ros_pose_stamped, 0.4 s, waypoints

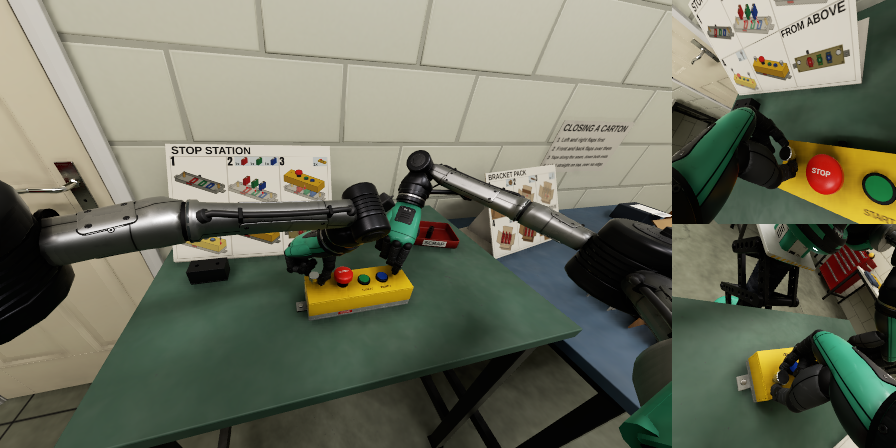R 451 -317 958, 1 1 -100, -66 75 0, 10, tips 15 29 124, 15 65 125, 7 44 74, -10 40 66, -21 39 59. L 476 -129 959, 0 0 -100, -86 -51 0, 11, tips 15 -29 124, 15 -66 125, 6 -43 74, -10 -40 66, -21 -39 60. Base. Camera 153 -33 1297, 78 -33 -53, -36 -93 5
right_pose: {position: {x: 0.4512, y: -0.3170, z: 0.9576}, orientation: {x: -0.353, y: 0.936, z: 0.003, w: 0.004}}
right_gripper: {position: 0.0101}
right_thumb: {thumb_x: 0.0152, thumb_y: 0.0294, thumb_z: 0.1242}
right_index: {index_x: 0.0150, index_y: 0.0654, index_z: 0.1251}
right_middle: {middle_x: 0.0065, middle_y: 0.0436, middle_z: 0.0743}
right_ring: {ring_x: -0.0096, ring_y: 0.0400, ring_z: 0.0661}
right_little: {little_x: -0.0209, little_y: 0.0394, little_z: 0.0593}
left_pose: {position: {x: 0.4756, y: -0.1289, z: 0.9593}, orientation: {x: -0.868, y: 0.497, z: 0.002, w: 0.002}}
left_gripper: {position: 0.0105}
left_thumb: {thumb_x: 0.0155, thumb_y: -0.0290, thumb_z: 0.1242}
left_index: {index_x: 0.0154, index_y: -0.0658, index_z: 0.1253}
left_middle: {middle_x: 0.0063, middle_y: -0.0432, middle_z: 0.0740}
left_ring: {ring_x: -0.0097, ring_y: -0.0403, ring_z: 0.0658}
left_little: {little_x: -0.0214, little_y: -0.0389, little_z: 0.0596}
base: {forward: 0.0000, left: 0.0000, turn_left: 0.000}

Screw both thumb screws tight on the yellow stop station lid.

right_pose: {position: {x: 0.4511, y: -0.3174, z: 0.9573}, orientation: {x: -0.241, y: 0.970, z: 0.001, w: 0.002}}
right_gripper: {position: 0.0000}
right_thumb: {thumb_x: 0.0167, thumb_y: 0.0462, thumb_z: 0.1184}
right_index: {index_x: 0.0180, index_y: 0.0486, index_z: 0.1195}
right_middle: {middle_x: 0.0065, middle_y: 0.0436, middle_z: 0.0713}
right_ring: {ring_x: -0.0096, ring_y: 0.0400, ring_z: 0.0636}
right_little: {little_x: -0.0209, little_y: 0.0395, little_z: 0.0573}
left_pose: {position: {x: 0.4755, y: -0.1290, z: 0.9593}, orientation: {x: -0.804, y: 0.594, z: 0.001, w: 0.002}}
left_gripper: {position: 0.0000}
left_thumb: {thumb_x: 0.0160, thumb_y: -0.0428, thumb_z: 0.1204}
left_index: {index_x: 0.0168, index_y: -0.0514, index_z: 0.1216}
left_middle: {middle_x: 0.0063, middle_y: -0.0432, middle_z: 0.0715}
left_ring: {ring_x: -0.0097, ring_y: -0.0403, ring_z: 0.0633}
left_little: {little_x: -0.0209, little_y: -0.0389, little_z: 0.0571}
